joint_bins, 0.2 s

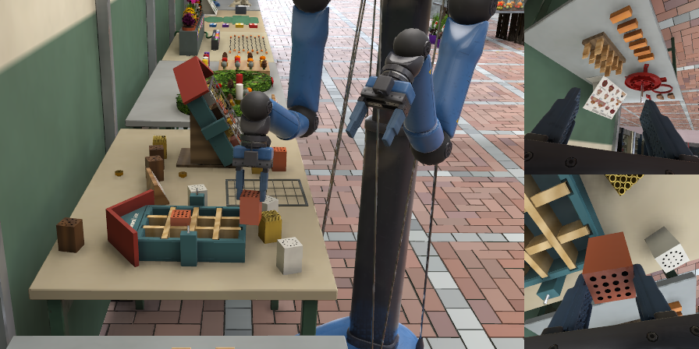R joints -1 -1 119 5 -103 -16, 462 -187 165, 24 9 -97, -32 95 1, 48. L joints -10 18 135 0 -109 0, 554 133 406, 69 -12 -71, 17 99 0, 72. Torso joints 805. Base. Camera 1761 508 797, -83 -42 -36, -46 89 2

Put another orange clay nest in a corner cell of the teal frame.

148 139 111 138 130 91 103 128 128 129 128 128 128 196 128 128 128 128
